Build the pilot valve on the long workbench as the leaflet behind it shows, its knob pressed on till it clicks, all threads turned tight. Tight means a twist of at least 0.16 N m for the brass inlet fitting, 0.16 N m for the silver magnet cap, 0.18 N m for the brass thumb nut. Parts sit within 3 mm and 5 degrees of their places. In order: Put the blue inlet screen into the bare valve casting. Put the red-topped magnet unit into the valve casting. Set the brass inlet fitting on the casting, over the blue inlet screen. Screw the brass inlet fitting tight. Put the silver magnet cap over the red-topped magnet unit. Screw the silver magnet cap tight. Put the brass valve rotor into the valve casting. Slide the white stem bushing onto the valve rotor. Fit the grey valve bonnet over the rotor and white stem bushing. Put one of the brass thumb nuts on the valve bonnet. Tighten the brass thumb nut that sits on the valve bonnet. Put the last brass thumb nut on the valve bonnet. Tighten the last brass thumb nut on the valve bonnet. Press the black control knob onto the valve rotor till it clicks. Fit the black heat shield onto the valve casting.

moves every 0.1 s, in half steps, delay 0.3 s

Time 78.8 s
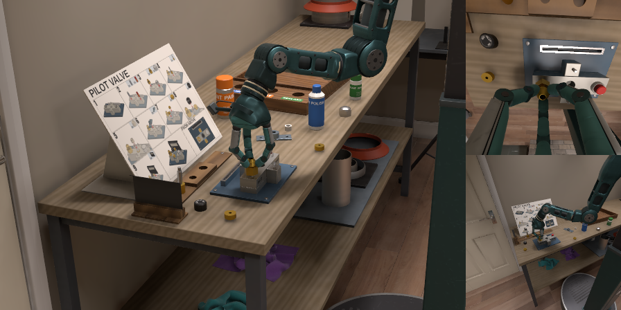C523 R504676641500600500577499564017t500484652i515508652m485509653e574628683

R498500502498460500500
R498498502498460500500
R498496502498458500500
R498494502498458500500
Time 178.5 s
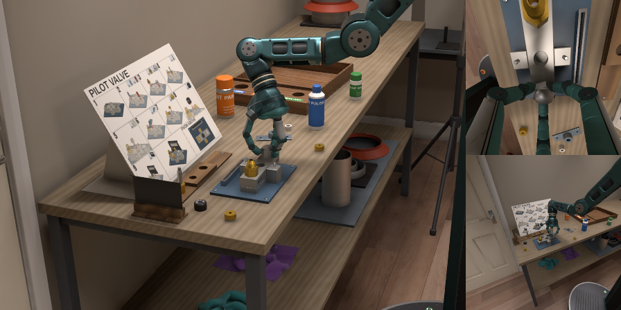C523 R515681668500600500446500584033t500476653i522513653m478513652e570612673

R500500500500556500500t500514494i483490492m516491492
R500500500500552500500i484491492
R500500500500550500500
R500498500500552500500
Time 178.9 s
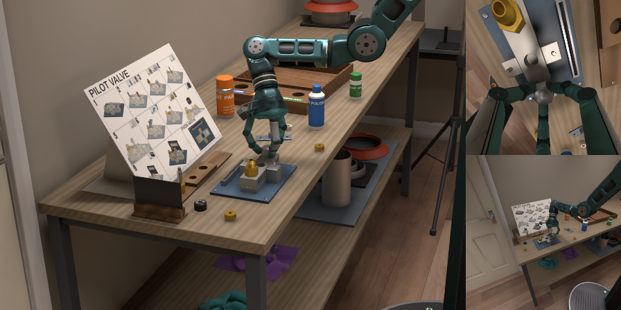C523 R515681668500600500475500597030t500477652i520512652m480512652e574615674

R500498500500550500500
R500498500500532500500
hold
hold
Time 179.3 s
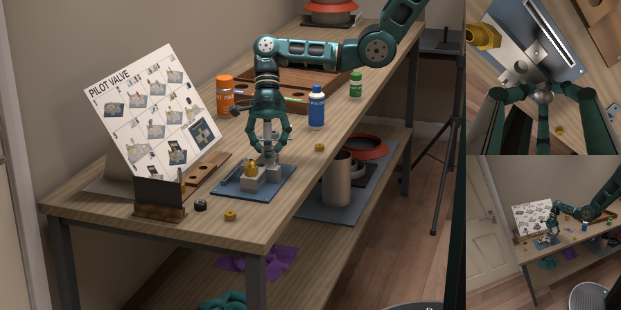C523 R515681668500600500511500599030t500477652i520512652m480512652e580619673

Rt500510496i488493494m512493494
Rt500503499i496497499m504497499
Rt500499500i501500500m499500500
Rt500499500
Rt500498500i501501500m499501500
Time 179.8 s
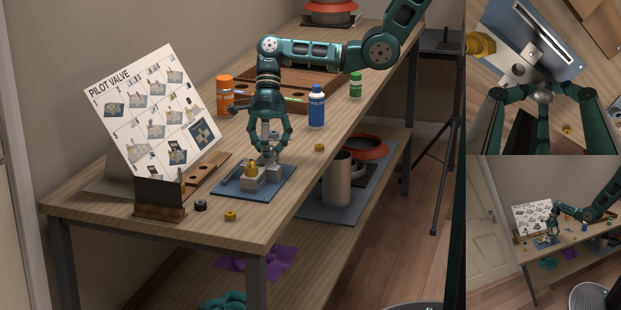C523 R515681668501600500518500598031t500477652i521512652m479512652e583620673

Rt500498500i502501500m499501500
R500500500500502500500t500497499i503502499m497501499
hold
Rt500498500i501501500m498501500
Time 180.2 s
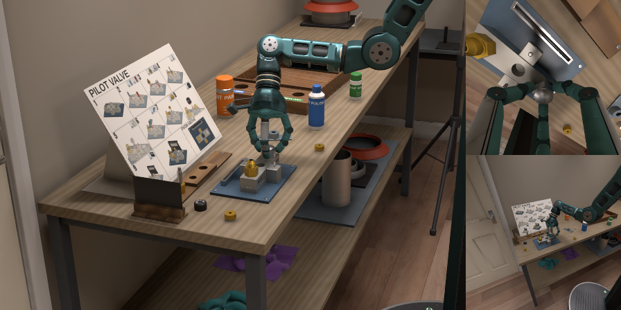C523 R515681668500600500520500598036t500474653i523513652m477513652e583620673

hold
Ri500500501
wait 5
R500496500
R500484500
R500470500500500503500t500502500i497498500m502499500
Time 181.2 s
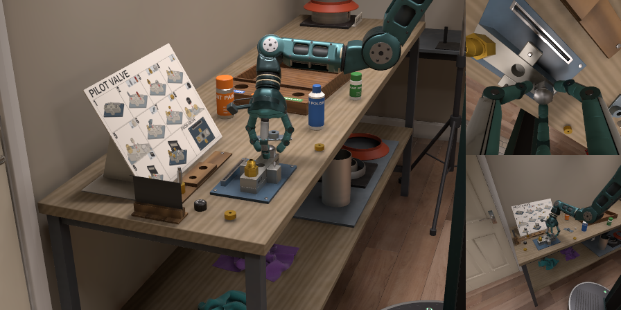C523 R515681668500600500520500598042t500471652i525515653m475515652e583620673

R501458496500500510500t500505500i495497500m504498500
R502452491499498517500
R503458487499496524500t500505500i495497500m504498500
R503468482498494532500t500504500m504498500
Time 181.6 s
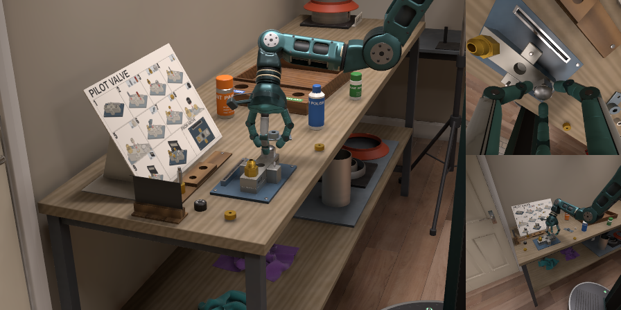C523 R515678668500600500520500598041t500471652i525514653m475515652e583620673

R503478480499494537500t500502499i497498498m503498499
R502478481499496537500t500506498i491495496m508495497
R502480481499496537500t500501500i498499500m501499500
R502480481499496537500t500505499i494496498m506496498
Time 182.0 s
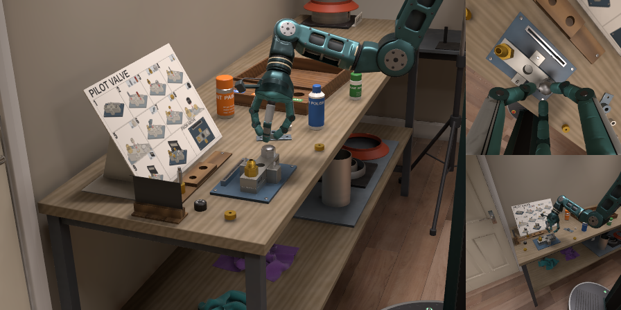C523 R515669665480598499517505598028t500478652i519511653m480512652e591624671

R502482481500496536500t500498501i504503502m497501502
R501482486500496530500t500498501
R502488491501498518500
hold
